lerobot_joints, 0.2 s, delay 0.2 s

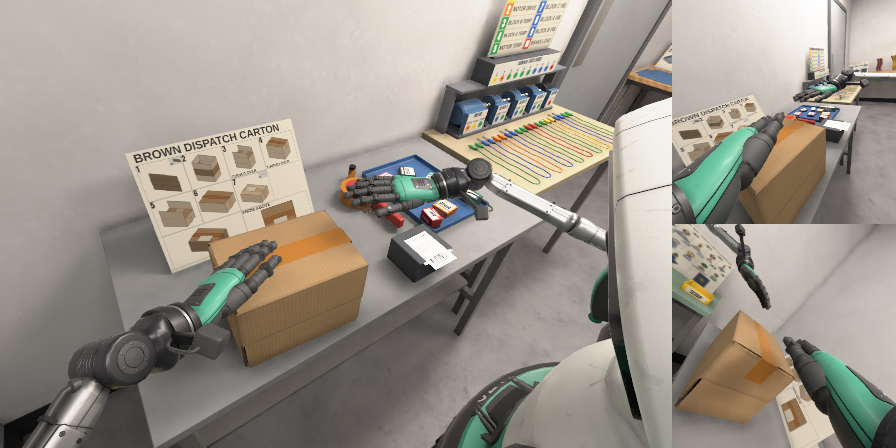R joints 21 60 -17 104 116 -50 -64, 497 -202 201, 29 44 -85, 33 79 52, 29, tips 56 104 75, 27 143 97, 4 153 102, -17 145 97, -40 122 85. L joints 27 78 -32 128 111 -34 -5, 397 117 239, -10 -59 -80, -77 56 -31, 30, tips 55 -104 74, 27 -144 97, 4 -153 102, -18 -145 97, -39 -123 85. Torso joints 282. Base. Camera 103 228 692, 59 -46 -66, -56 -82 7
{"right_j1.pos": 21.3, "right_j2.pos": 59.9, "right_j3.pos": -17.5, "right_j4.pos": 103.9, "right_j5.pos": 116.0, "right_j6.pos": -50.1, "right_j7.pos": -64.4, "right_grip.pos": 31, "right_thumb_x.pos": 55.7, "right_thumb_y.pos": 103.8, "right_thumb_z.pos": 74.6, "right_index_x.pos": 26.7, "right_index_y.pos": 143.2, "right_index_z.pos": 96.8, "right_middle_x.pos": 4.3, "right_middle_y.pos": 153.3, "right_middle_z.pos": 102.0, "right_ring_x.pos": -17.4, "right_ring_y.pos": 144.5, "right_ring_z.pos": 97.2, "right_little_x.pos": -40.2, "right_little_y.pos": 122.5, "right_little_z.pos": 85.4, "left_j1.pos": 27.4, "left_j2.pos": 77.8, "left_j3.pos": -31.5, "left_j4.pos": 128.0, "left_j5.pos": 110.7, "left_j6.pos": -33.9, "left_j7.pos": -5.1, "left_grip.pos": 31, "left_thumb_x.pos": 55.2, "left_thumb_y.pos": -103.7, "left_thumb_z.pos": 74.3, "left_index_x.pos": 27.1, "left_index_y.pos": -143.7, "left_index_z.pos": 96.7, "left_middle_x.pos": 4.2, "left_middle_y.pos": -153.1, "left_middle_z.pos": 102.3, "left_ring_x.pos": -17.9, "left_ring_y.pos": -144.7, "left_ring_z.pos": 97.0, "left_little_x.pos": -39.4, "left_little_y.pos": -123.0, "left_little_z.pos": 84.9, "t1.pos": 281.9, "forward.pos": 0.0, "left.pos": 0.0, "turn_left.pos": 0.0}

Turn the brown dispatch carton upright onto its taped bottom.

{"right_j1.pos": 13.6, "right_j2.pos": 62.0, "right_j3.pos": -14.7, "right_j4.pos": 106.9, "right_j5.pos": 124.7, "right_j6.pos": -43.2, "right_j7.pos": -43.5, "right_grip.pos": 31, "right_thumb_x.pos": 55.7, "right_thumb_y.pos": 103.7, "right_thumb_z.pos": 74.8, "right_index_x.pos": 26.7, "right_index_y.pos": 143.2, "right_index_z.pos": 96.8, "right_middle_x.pos": 4.3, "right_middle_y.pos": 153.8, "right_middle_z.pos": 101.5, "right_ring_x.pos": -17.3, "right_ring_y.pos": 144.7, "right_ring_z.pos": 97.1, "right_little_x.pos": -40.3, "right_little_y.pos": 122.8, "right_little_z.pos": 85.3, "left_j1.pos": 13.5, "left_j2.pos": 86.4, "left_j3.pos": -23.8, "left_j4.pos": 121.2, "left_j5.pos": 145.4, "left_j6.pos": -31.8, "left_j7.pos": -22.6, "left_grip.pos": 30, "left_thumb_x.pos": 54.9, "left_thumb_y.pos": -103.5, "left_thumb_z.pos": 74.8, "left_index_x.pos": 27.0, "left_index_y.pos": -143.7, "left_index_z.pos": 96.8, "left_middle_x.pos": 4.2, "left_middle_y.pos": -153.1, "left_middle_z.pos": 102.4, "left_ring_x.pos": -17.9, "left_ring_y.pos": -144.7, "left_ring_z.pos": 97.0, "left_little_x.pos": -39.9, "left_little_y.pos": -122.8, "left_little_z.pos": 85.3, "t1.pos": 281.9, "forward.pos": 0.0, "left.pos": 0.1, "turn_left.pos": 0.0}
